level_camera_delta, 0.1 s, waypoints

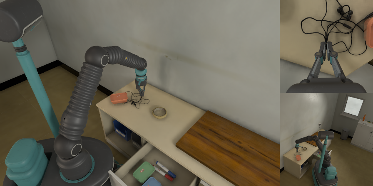R -23 840 1080, 0 100 0, -98 0 18, 2. Camera 1282, -3 61 79, 100 4 0

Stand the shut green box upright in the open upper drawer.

R479503519500474500498
